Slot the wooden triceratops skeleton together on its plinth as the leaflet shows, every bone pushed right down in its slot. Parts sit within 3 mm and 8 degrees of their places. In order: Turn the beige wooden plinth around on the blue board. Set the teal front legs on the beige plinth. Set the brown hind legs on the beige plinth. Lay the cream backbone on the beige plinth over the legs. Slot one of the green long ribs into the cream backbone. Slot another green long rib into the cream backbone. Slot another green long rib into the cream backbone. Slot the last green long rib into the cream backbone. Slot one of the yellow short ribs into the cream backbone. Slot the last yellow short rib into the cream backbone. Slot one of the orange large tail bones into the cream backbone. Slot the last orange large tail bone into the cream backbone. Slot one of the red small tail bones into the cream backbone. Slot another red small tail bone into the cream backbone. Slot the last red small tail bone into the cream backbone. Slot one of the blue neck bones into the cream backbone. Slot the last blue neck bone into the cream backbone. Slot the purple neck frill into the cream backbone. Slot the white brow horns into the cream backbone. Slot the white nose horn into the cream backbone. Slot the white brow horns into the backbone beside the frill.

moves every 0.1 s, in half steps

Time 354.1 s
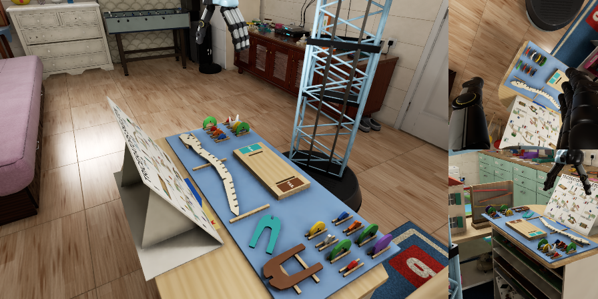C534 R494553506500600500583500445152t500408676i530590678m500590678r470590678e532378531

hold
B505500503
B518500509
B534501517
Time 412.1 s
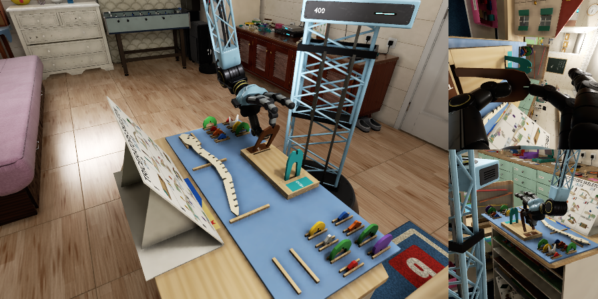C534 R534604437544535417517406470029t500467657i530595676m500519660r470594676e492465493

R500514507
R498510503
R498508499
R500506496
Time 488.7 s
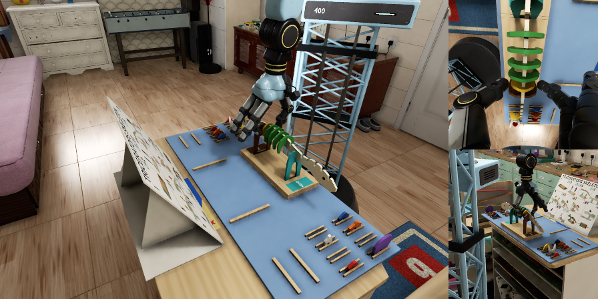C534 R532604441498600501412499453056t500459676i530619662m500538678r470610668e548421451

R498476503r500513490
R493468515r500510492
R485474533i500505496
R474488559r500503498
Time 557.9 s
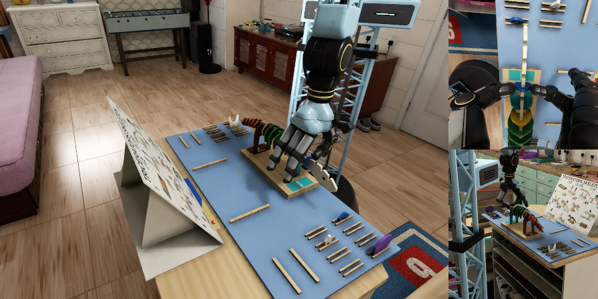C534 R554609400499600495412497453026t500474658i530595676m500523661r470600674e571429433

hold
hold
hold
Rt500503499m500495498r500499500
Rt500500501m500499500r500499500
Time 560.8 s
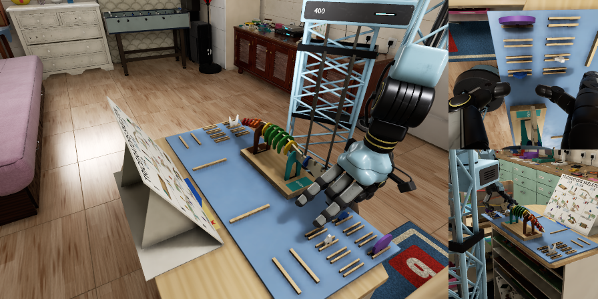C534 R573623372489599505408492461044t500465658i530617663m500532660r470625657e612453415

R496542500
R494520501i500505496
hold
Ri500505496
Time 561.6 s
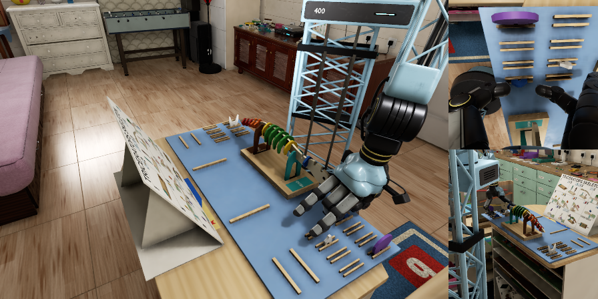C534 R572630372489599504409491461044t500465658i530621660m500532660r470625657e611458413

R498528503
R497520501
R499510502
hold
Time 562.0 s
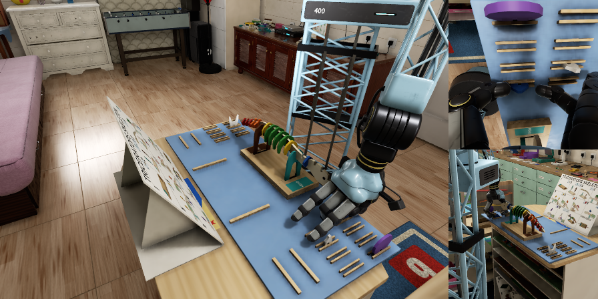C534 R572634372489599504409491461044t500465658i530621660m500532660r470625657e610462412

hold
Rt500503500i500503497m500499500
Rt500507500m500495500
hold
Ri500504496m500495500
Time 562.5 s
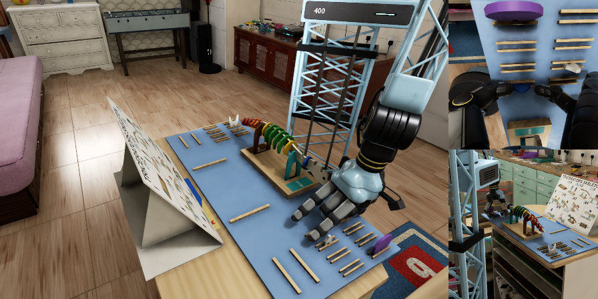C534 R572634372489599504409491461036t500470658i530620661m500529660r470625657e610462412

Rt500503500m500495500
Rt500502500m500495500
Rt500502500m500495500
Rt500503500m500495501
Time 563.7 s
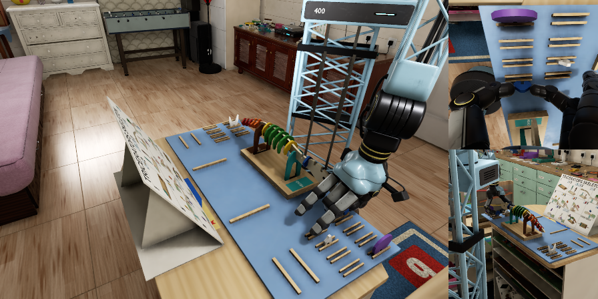C534 R572626372489599503409491461026t500473658i530614666m500522660r470613666e610455414

R493406510500500500500t500506498i500492505m500492497r500492505
R488400518i500492505r500492505
R481402529i500493504r500492505
R471410541i500493504m500491496r500493504
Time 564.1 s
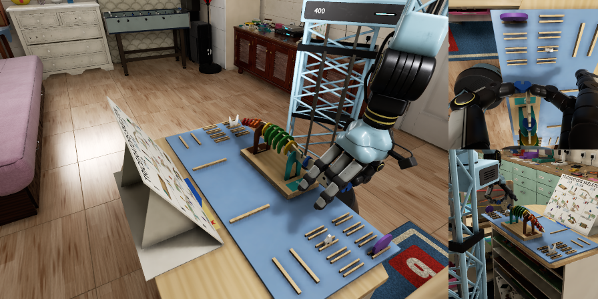C534 R570607376489599503409491461026t500473658i530605672m500523660r470605672e610438421

R462422554
R455442569i500495503r500496502
R449462579
R443484584i500497501r500497501
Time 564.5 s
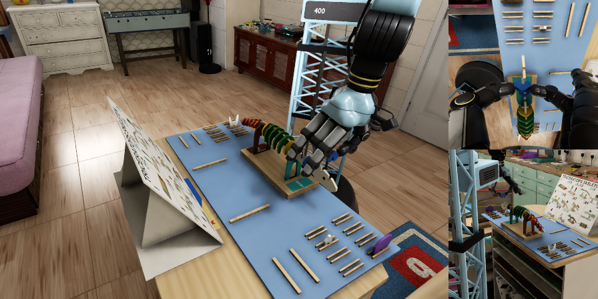C534 R562594389489599503409491461026t500473658i530599675m500523660r470599674e604424429

R444502583
R453518572r500497501
R464528555i500498501r500497501
R479534532
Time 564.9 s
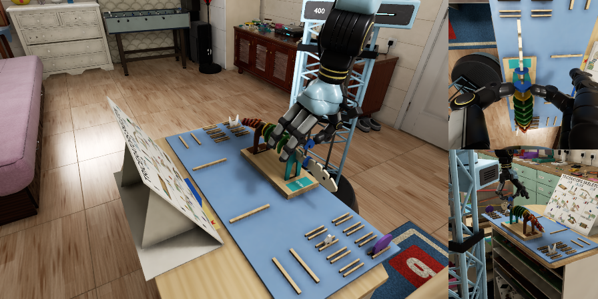C534 R552597403489599503409491461026t500473658i530597676m500523660r470596676e593421432

R491536513
R498524503
hold
hold
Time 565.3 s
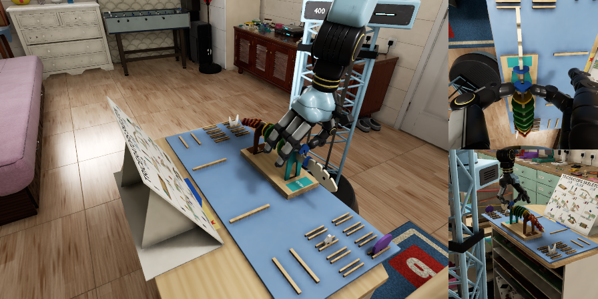C534 R551602405489599503408491461026t500473658i530595676m500522660r470595676e590425430

hold
hold
R500500500506492494500
R500500500509486489500
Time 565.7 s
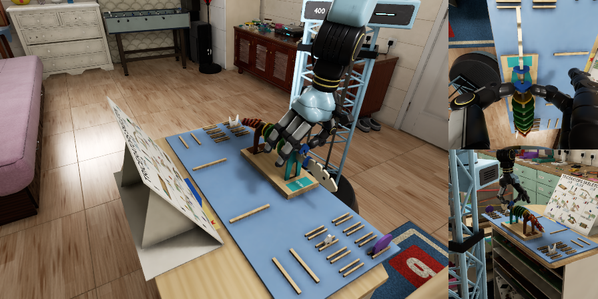C534 R551601405490599504409493459026t500473658i530595676m500522660r470595676e589425430

R498502499508488491500
R498504499
R500508500
R500512500
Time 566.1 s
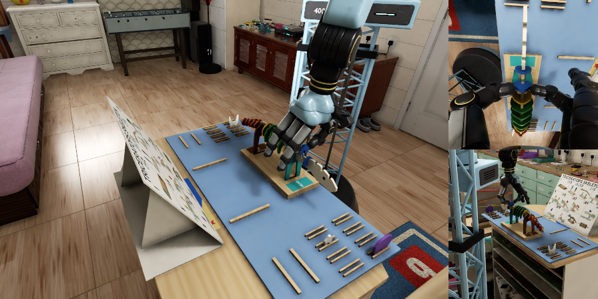C534 R551602405493599508411498454026t500473658i530595676m500522660r470595676e587426430

R500516500
R500518500
R500518500
R500518500
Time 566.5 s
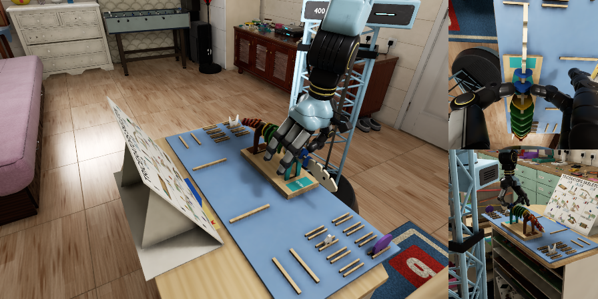C534 R551606405494599508411498454026t500473658i530595676m500522660r470595676e586429428

R500516500
R500514500
hold
R499504502
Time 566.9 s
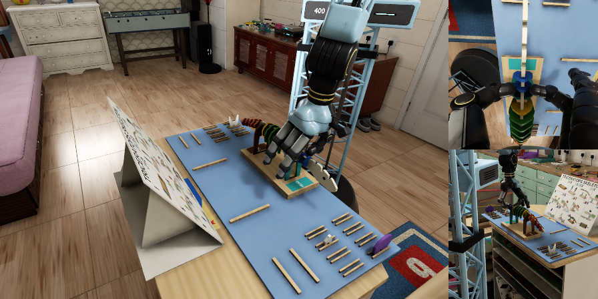C534 R551609405493599508411498454026t500473658i530595676m500522660r470595676e585431427

hold
hold
hold
Rt500502499m500495498
Rt500500501m500499500
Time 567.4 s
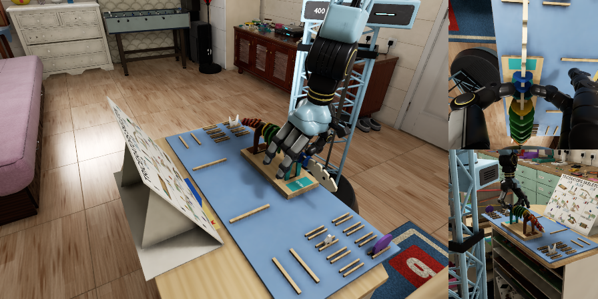C534 R551609405493600507411498454026t500473658i530595676m500522660r470595676e585431427

Rt500499500m500501500
hold
Rt500498500m500502500
Rt500498500m500502500
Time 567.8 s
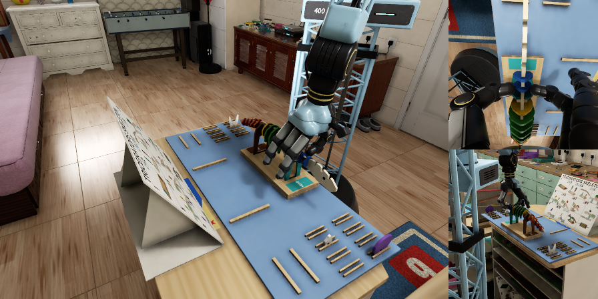C534 R551609405494600508411498454028t500472658i530595676m500523660r470595676e585431427

Rt500496500i500510495m500505500r500510495
Ri500517491r500519489
Rt500498500i500522486r500520488
Ri500518487r500519488
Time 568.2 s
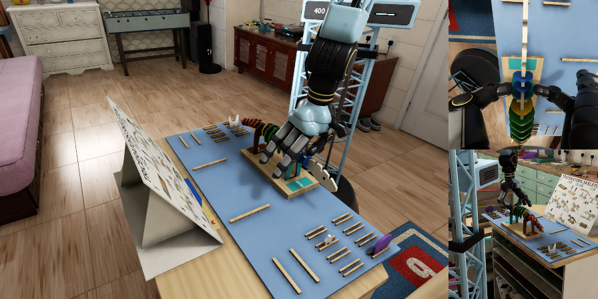C534 R551609405493600508411498454035t500469658i530610668m500528660r470610667e585431427

Rr500513491
Ri500508494r500508494
R501492498t500498500i500505496m500503500r500504497
R501476498t500494500m500506500
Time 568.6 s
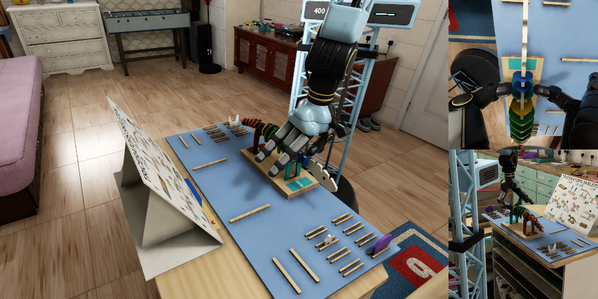C534 R551608405494600508411498454037t500469658i530624658m500529660r470624658e585431427

R509466487t500491505m500509505
R520468470498500499500t500489510m500511510r500502498
R535478446497500498500t500490513m500507511r500502498
R547486428498498496500m500506509
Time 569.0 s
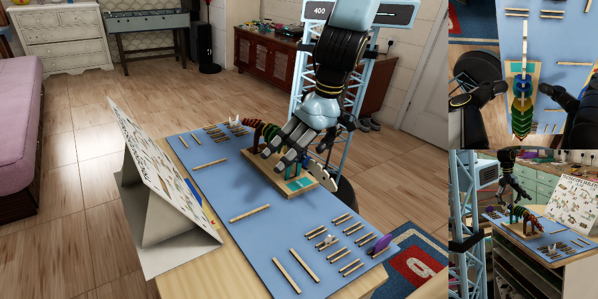C534 R555603400494600506411498454060t500458667i530625657m500541670r470623659e589427429

R554492413498498496500t500496505m500503505
R559498409t500498502
R559504409497500498500t500498501r500503497
R559506409t500501499
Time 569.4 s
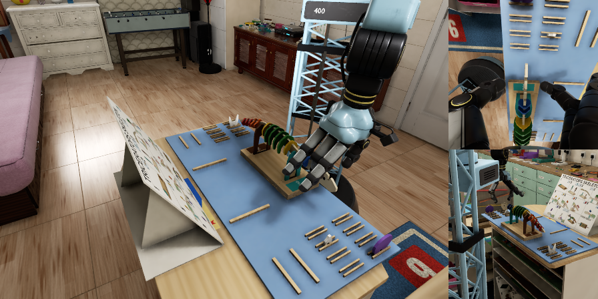C534 R566602382496600505411499454068t500452673i530625657m500544674r470623659e598431425

R558508411495500497500
R556512410t500502499
R556518410495500497500
R557526413
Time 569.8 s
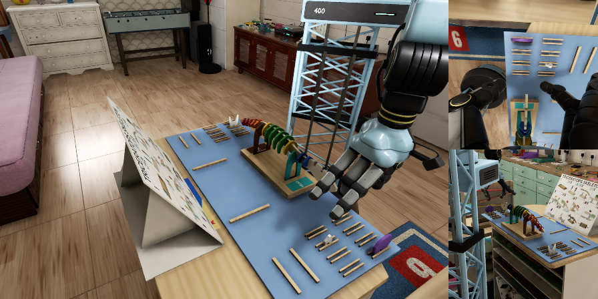C534 R577604363498600503411499454067t500454672i530625657m500544674r470622659e606439420

R550534423495500497500
R540542435495498497500
R526548457
R511548479
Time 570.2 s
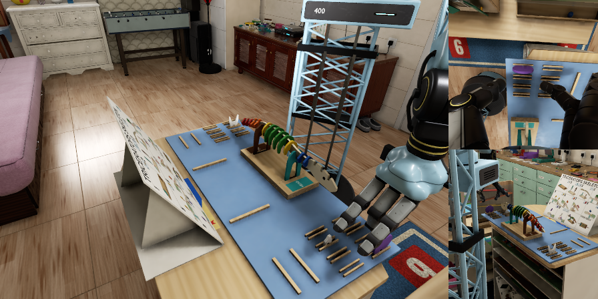C534 R585612350499600502412500453067t500454672i530625657m500544674r470622659e610451415

R504538493
hold
hold
R499498502
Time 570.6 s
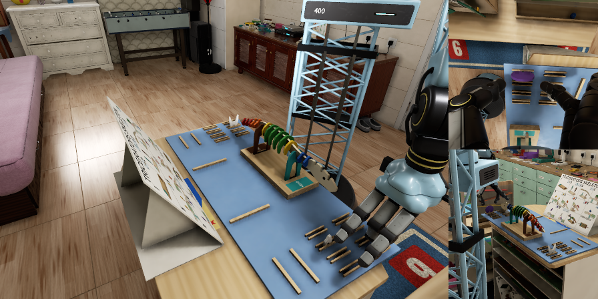C534 R586617349499600501412500453067t500454672i530625657m500544674r470622659e609455414

hold
R500504500
R500516500
R499530502
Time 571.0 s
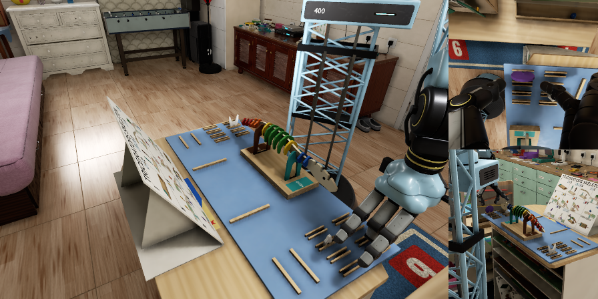C534 R586618349500600501412500453067t500454672i530625657m500544674r470622659e609456414

R499540502
R501542503
R502538501497500501500
R500536500
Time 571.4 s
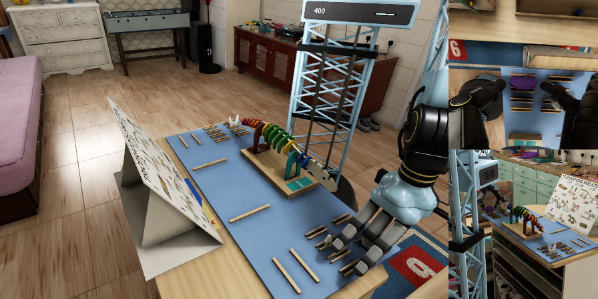C534 R586626349499600501412500453067t500454672i530625657m500544674r470622659e608462412

R500528500
R500520500
R500510500
hold
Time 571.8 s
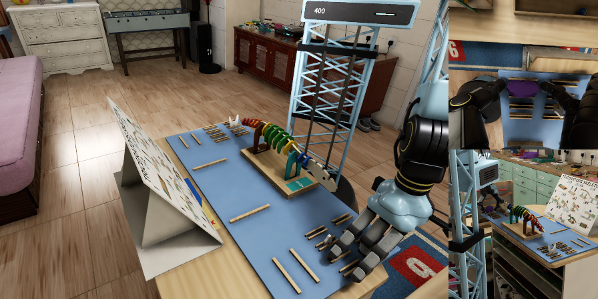C534 R586631349499600500412499453067t500454672i530625657m500544674r470622659e608466411

hold
Rt500502497m500498497r500502498
Rt500505492m500495492
hold
Rt500504493m500496493
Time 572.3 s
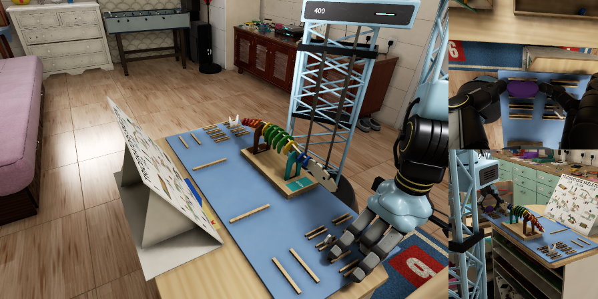C534 R586631349499600500412499453058t500458667i530625657m500539668r470621660e608466411

Rm500496493
Rt500501499m500499500
Rt500499505i500499501m500496501r500502498
Rt500501506i500495504m500493502r500499501
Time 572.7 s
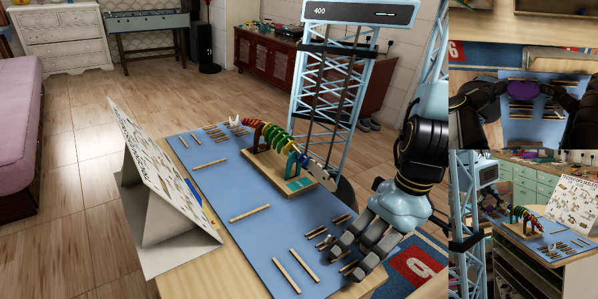C534 R586631349499600500412499453056t500459664i530624657m500538665r470621660e608466411

R499498502t500504504i500491507m500490499r500494505
R499488502i500492507m500493499r500492506
R499474502t500508496i500492506m500493495r500491506
R495454508i500492506r500493505
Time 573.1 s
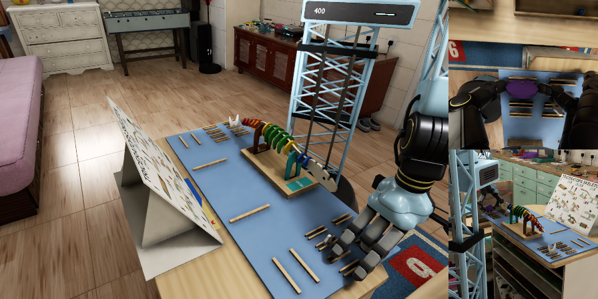C534 R586629349499600500412499453053t500459669i530615665m500535666r470613667e608464411

R487442520i500492505r500492505
R473430538i500492505r500492505
R462428554i500492505m500492498
R454432568t500505498i500492504r500495503
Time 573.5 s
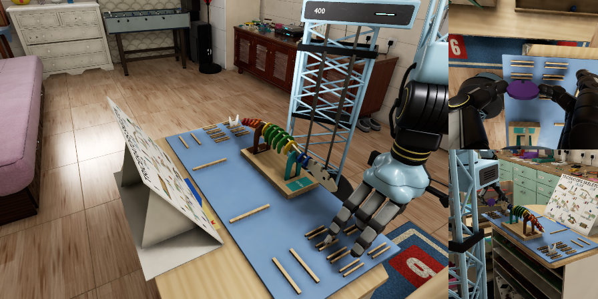C534 R582616356499600499412499453053t500460666i530605671m500537664r470604672e605450416

R450438573503500499500
R450442577i500496502r500497502
R448444576i500495502r500498501e467432536
R448448581e465436539
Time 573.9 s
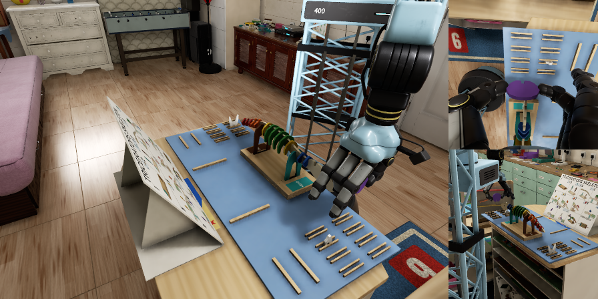C534 R572604371499600499412499453053t500460665i530599675m500536664r470601674e598434423

R446452579e459440540
R445458581e454444542
R447464578e455452540
R456478567e462468530
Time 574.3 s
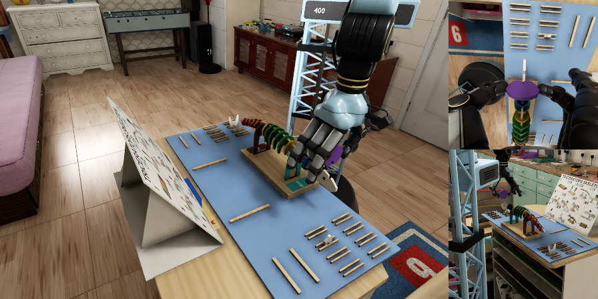C534 R561595387499600500412499453053t500460665i530595676m500536664r470600675e589422432

R467494550e469484518
R480512527e477504502
R491524511e487516491
R498520503e495516490
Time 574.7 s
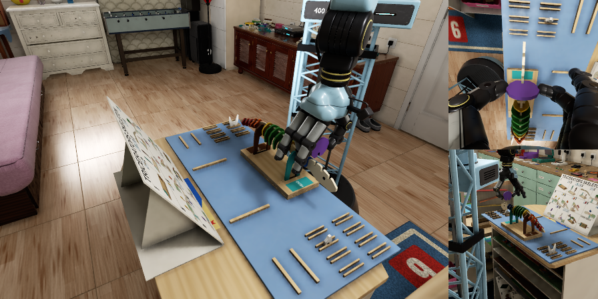C534 R557596394500600500412500453053t500460665i530595676m500536664r470600675e583422434

Re499508494
R500500500
hold
hold
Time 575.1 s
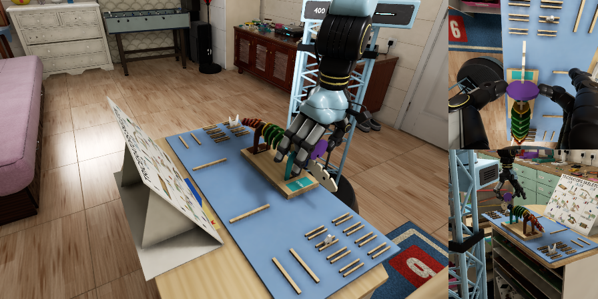C534 R556597395500600500412500453053t500460665i530595676m500536664r470600675e583422433

R501502498496498502500
R502504497495496504500
R501508498
R501512498
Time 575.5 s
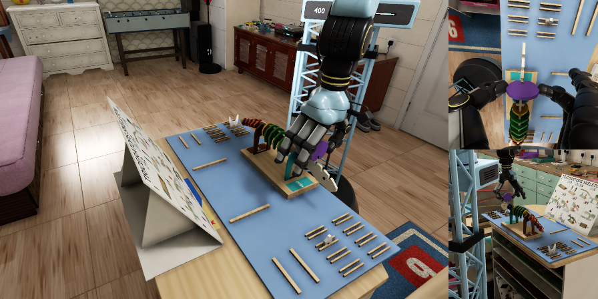C534 R557598394498600498413497451053t500460665i530595676m500536664r470600675e583423433

R500514500499500502500
R500512500
R501514503
R500518500
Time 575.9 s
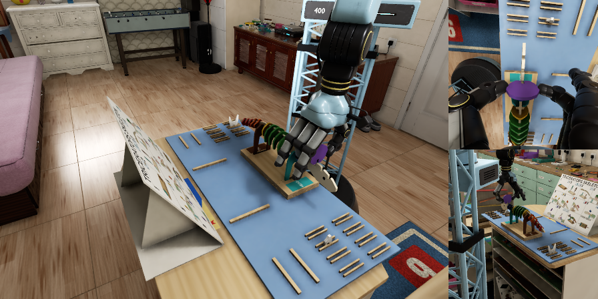C534 R557601394497600498413496451053t500460665i530595676m500536664r470600675e583425432

R499520502
R500518500
R500514500
R500512500
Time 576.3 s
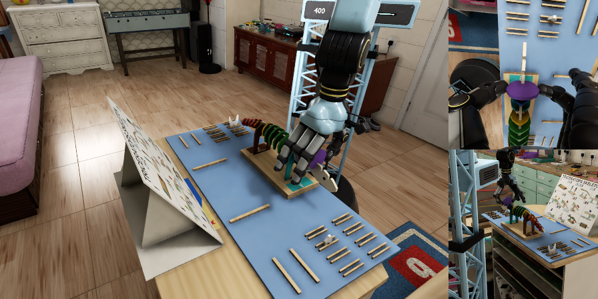C534 R557605394497600498413496451053t500460665i530595676m500536664r470600675e582428430

hold
hold
R500500500
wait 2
Rt500503499m500496499r500499500
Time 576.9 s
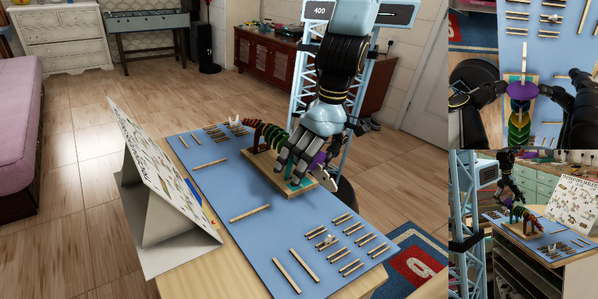C534 R557606394497600498413496451053t500460665i530595676m500536664r470600675e582428429

Rt500501500m500499500r500499500
Rt500499501m500500501r500501500
Rt500500501m500501502r500501500
Rt500500502m500501503
